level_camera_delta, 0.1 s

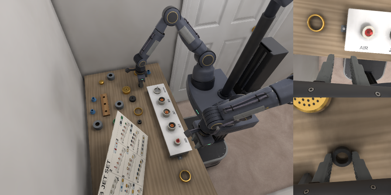R -38 972 869, 0 100 0, -18 0 98, 35. L 237 805 345, -8 100 -2, -25 0 97, 29. Base. Camera 1812, 0 79 61, 100 0 0

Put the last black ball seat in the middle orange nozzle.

R500487498500500500465 L500500500 B500500500
